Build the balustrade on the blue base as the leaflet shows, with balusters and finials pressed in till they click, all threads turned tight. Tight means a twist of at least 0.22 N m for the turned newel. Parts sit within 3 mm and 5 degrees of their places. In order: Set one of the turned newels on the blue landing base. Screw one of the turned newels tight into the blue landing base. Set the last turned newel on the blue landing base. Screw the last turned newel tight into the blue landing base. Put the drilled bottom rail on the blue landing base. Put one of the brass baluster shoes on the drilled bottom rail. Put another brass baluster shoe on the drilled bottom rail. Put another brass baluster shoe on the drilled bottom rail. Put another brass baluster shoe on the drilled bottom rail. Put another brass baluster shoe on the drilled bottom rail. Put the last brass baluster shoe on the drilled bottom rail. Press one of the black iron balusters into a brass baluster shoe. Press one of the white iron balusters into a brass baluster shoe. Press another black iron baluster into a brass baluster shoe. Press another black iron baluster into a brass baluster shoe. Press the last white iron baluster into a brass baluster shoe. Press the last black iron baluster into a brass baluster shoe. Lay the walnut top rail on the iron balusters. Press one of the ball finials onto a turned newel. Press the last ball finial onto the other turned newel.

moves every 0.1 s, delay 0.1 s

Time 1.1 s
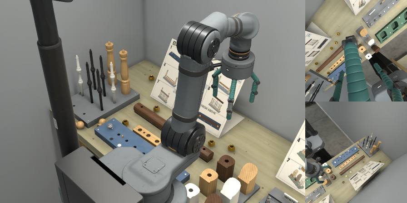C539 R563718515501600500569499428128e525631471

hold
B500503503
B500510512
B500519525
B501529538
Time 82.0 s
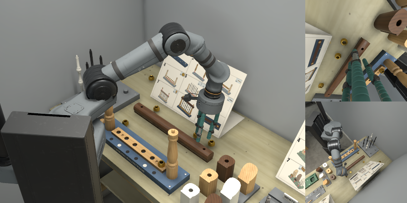C539 R547784550486599494547501412045e514670543

R532513516502500503500
R523513511502500501500
R512513506501500500500
R504513502
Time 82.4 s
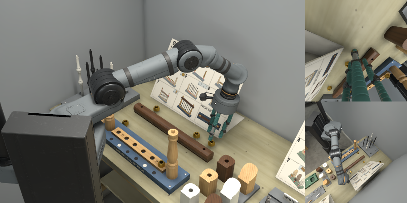C539 R559790556481598495547505412045e524687543

R501508501
R500503500
hold
hold
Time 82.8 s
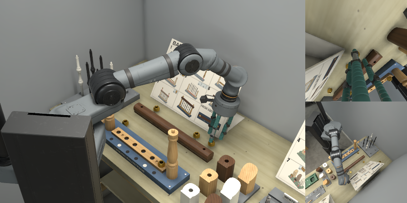C539 R560793556481598495547505412045e525691544

hold
hold
hold
R499508499
R497517499500500500477
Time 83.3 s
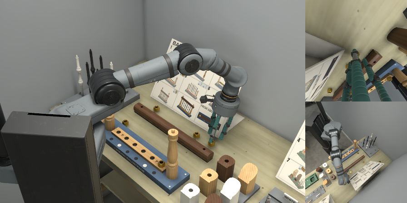C539 R560793556482598496547505412045e525691544

R497518499
R497514499
R498508499
hold
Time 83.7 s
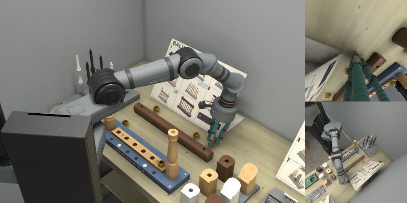C539 R558800556482598495547505412029e526695544

hold
hold
hold
hold
R500489500500500501500
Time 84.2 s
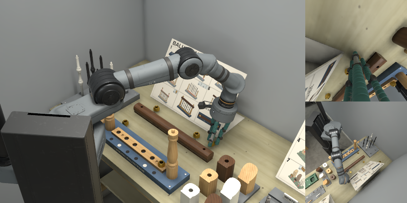C539 R558800556482598496547505412028e526695544

R498476499
R487467493
R473467487
R462472483
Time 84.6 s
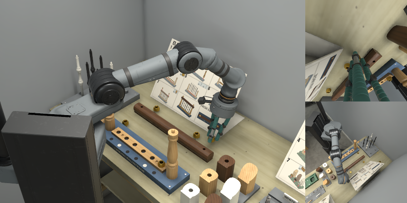C539 R556792555481598496547505412027e523686543

R456480481
R453486479
R451489478
R451492478
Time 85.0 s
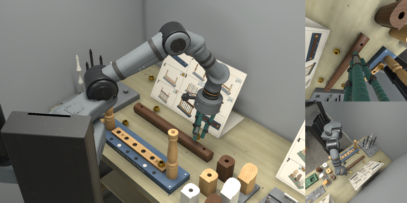C539 R538782547482598496547505412027e512667541

R451496478
R451500478
R451503478
R455506479
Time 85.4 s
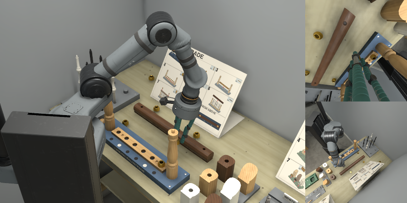C539 R517780537482598496547505412027e502657537

R459508481
R467508486
R477509490
R487510494
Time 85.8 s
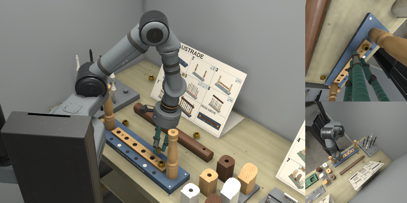C539 R499783530482598496547506412027e497654532

R495510497
R499507500
hold
R500500500
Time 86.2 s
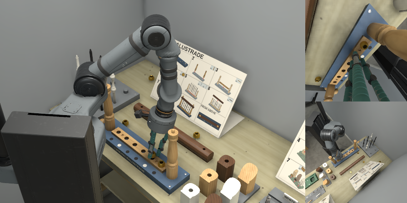C539 R496787528481598496547505412027e499657531

hold
hold
hold
hold
R499503499500500499500
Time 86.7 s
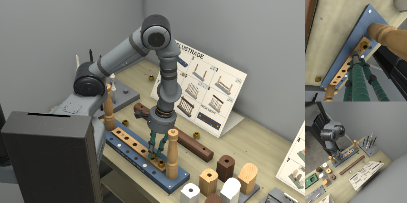C539 R496787528481598496547505412027e499657532

R499507499500500497500
R499508499
R500506500
hold
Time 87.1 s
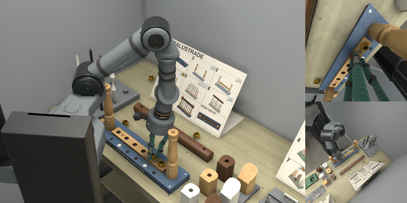C539 R495790528484599496547504412028e499659531

hold
R500500500
hold
R500500500500500500510
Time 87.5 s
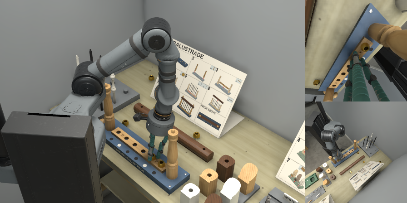C539 R496790528484599496547504412027e499660531

R500500500500500500509
hold
hold
hold
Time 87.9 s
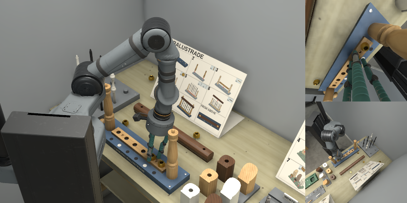C539 R495790528484599496547504412036e499660531

hold
R503487501500500500508
R507475504
R519475515500498500500
R531482527499495500500
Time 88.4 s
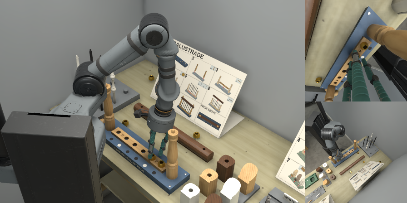C539 R497785529484599496547504412041e497655532

R540491535499494500500
R541499537499494500500
R541502537500494500500
R540503537500494500500
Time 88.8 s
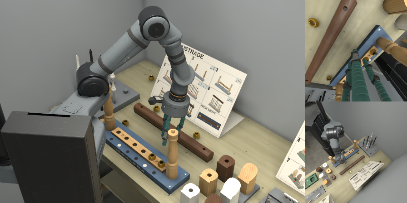C539 R513780542484598492554502416045e498655542

R540506536500494500500
R540509536499494499500
R539514535499493499500
R537517533500494499500
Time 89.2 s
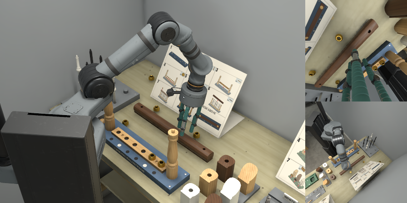C539 R530782557485598489562501421045e506666551

R530517526500495499500
R522516519501496499500
R512515510501498499500
R505514503
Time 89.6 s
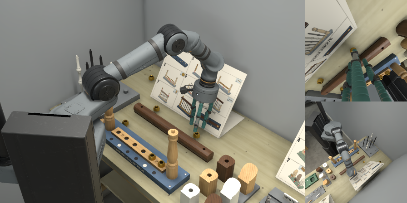C539 R543789569485598487568500426045e513681558

R501509500
hold
hold
hold
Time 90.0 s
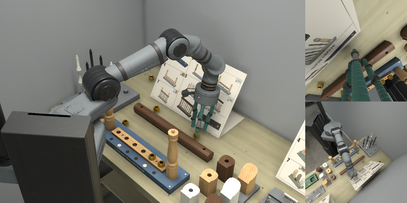C539 R545793570486598487568500427045e514684558

hold
hold
hold
R499508499
R498517498500499501477
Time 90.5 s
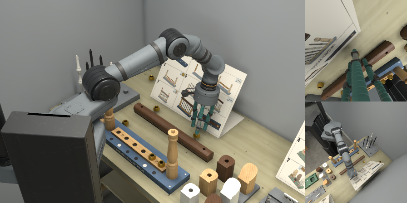C539 R545793570486598487568500427045e514684558

R498518498
R498514498
R498508499
hold
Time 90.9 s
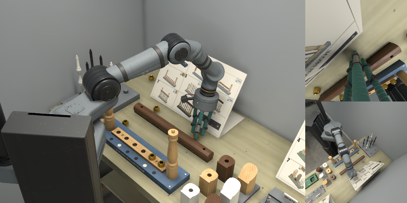C539 R543800569485598487569501427029e515689559

hold
hold
hold
R500488500
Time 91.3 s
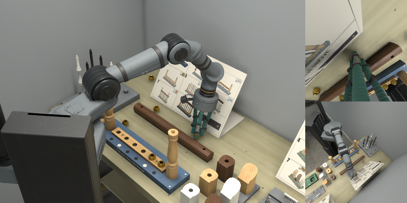C539 R543800569485598487569501427028e515689559

R498475499
R488468493
R477468487
R466475482
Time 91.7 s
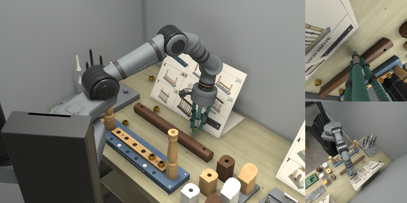C539 R540790567486598488569501427028e513680557

R459482478
R457488476
R456491474
R457493474
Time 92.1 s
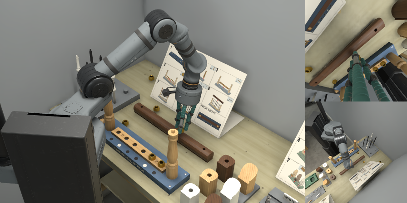C539 R523783557487598488569500427028e502664554

R457495474499500500500
R456499474e477487491
R456502475e480490491
R457504478
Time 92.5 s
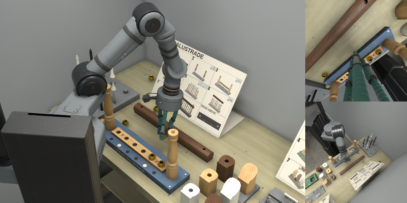C539 R503781546487598488569500427028e493655549

R463506481
R472508486
R479509490
R489510495
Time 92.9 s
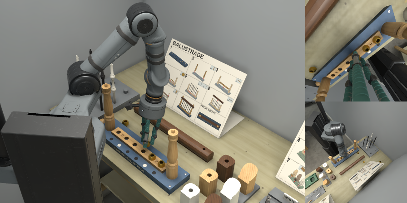C539 R489784539487598488569500427028e488654546

R495510498
R499506499
hold
R501500500
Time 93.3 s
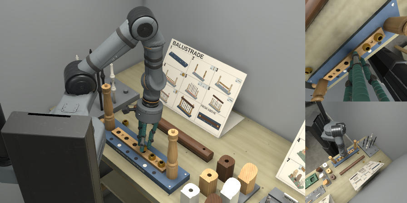C539 R486788538486598487569500427028e488657546

hold
hold
hold
hold
R499503500
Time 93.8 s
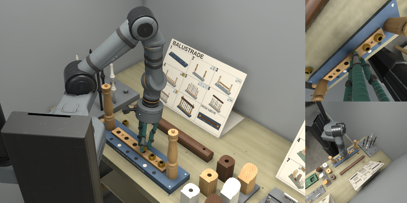C539 R487788538486598487569500427028e488657546

R499507500
R500507500
R500505500
R500503500
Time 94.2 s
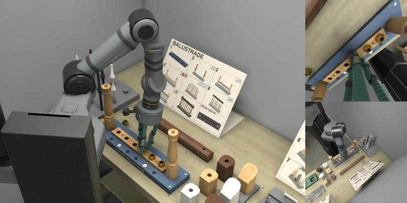C539 R486790538486598487569500427028e489659546

hold
hold
R500500500499500500510
R500500500499500500509
R500499500
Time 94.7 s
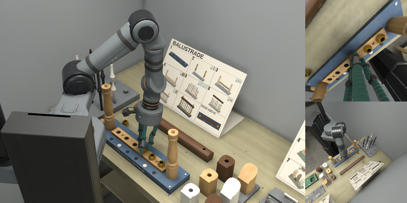C539 R486791538486598486569500427031e488660547

hold
hold
hold
R501489502
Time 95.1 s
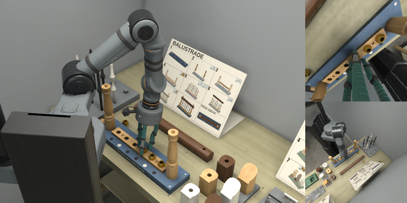C539 R486790538486598486569500427037e488660547

R503478506500500500508
R505478520
R507484536
R508490546
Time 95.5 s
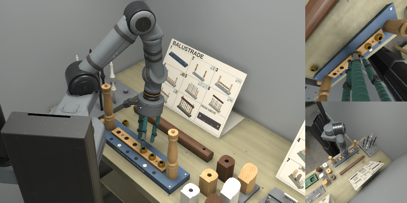C539 R488782544487598486569499427045e486654549

R508493550501501500500
R508496550
R509498550
R510501550
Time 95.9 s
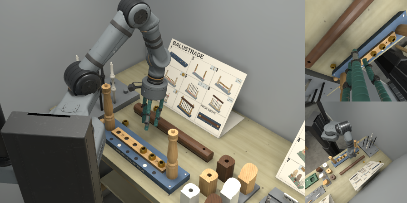C539 R493779568487598486568499427045e480655563

R509503550
R509506549
R509508549
R509510549
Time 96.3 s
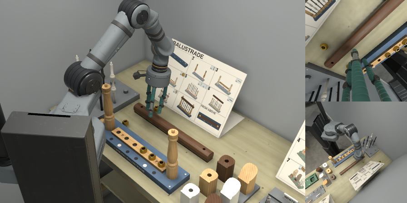C539 R496781587486598486568499427045e480661572

R510512548
R509514546
R509515542502500500500
R507514533
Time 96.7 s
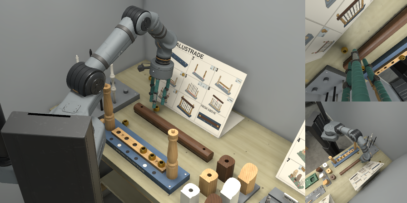C539 R500786607486598486568499427045e482673583

R505514524
R502514513
R501513504
hold
